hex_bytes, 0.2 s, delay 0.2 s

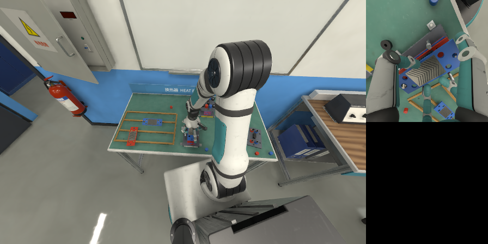R 59 737 453, 0 100 0, -100 0 7, 55, tips 0 -35 138, 90 -29 145, 20 29 139, -20 29 139, -89 -29 145. Base. Camera 828, 0 82 58, 100 0 0

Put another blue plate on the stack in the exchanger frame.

7FC7FB890800800800BF2800800800800800800800800800800800800800800800800800800
